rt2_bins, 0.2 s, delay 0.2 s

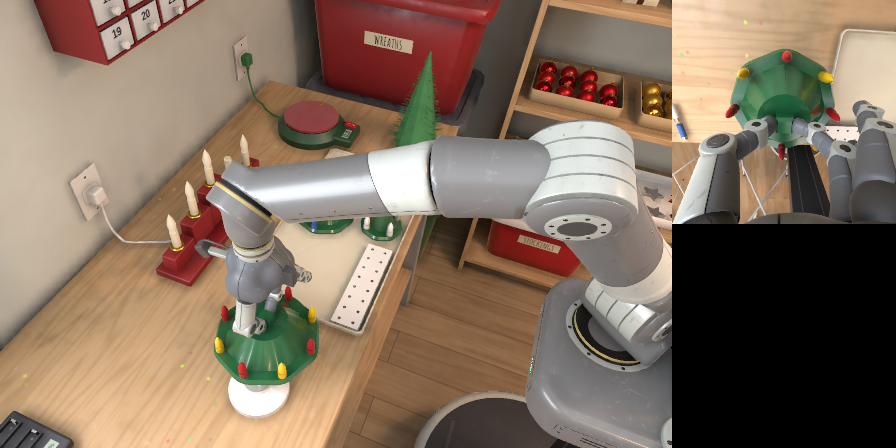R 614 204 154, 0 -3 -100, 1 -100 3, 18, tips 0 -21 175, 30 98 175, 0 20 177, -30 104 173. Camera 322 626 896, 26 -65 -72, -92 -40 3

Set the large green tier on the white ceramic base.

0 126 141 125 128 128 128 250 128 128 128 128 128 128 128 128 128 128 128 128
